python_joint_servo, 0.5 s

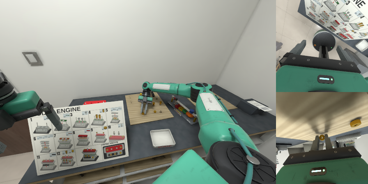R joints 82 57 -97 77 130 -95 63, 547 -360 31, -49 52 -70, -72 -69 0, 20. L joints 117 39 -83 120 -60 99 -95, 411 122 317, 0 0 -100, 0 -100 0, 110. Torso joints 548. Base. Head -32 33. Camera 131 -49 559, 71 -44 -55, -53 -85 0
right.servo_j([1.433, 0.992, -1.695, 1.344, 2.268, -1.663, 1.105])
right.gripper.move(0.020)
left.servo_j([2.042, 0.674, -1.447, 2.093, -1.040, 1.734, -1.655])
left.gripper.move(0.110)
torso.move(0.548)
base.move(0.000, 0.000, 0.000)
head.move(-0.560, 0.576)

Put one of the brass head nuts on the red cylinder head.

right.servo_j([1.588, 1.075, -1.770, 1.640, 1.954, -1.471, 1.319])
right.gripper.move(0.000)
left.servo_j([2.045, 0.673, -1.445, 2.089, -1.035, 1.738, -1.655])
torso.move(0.545)
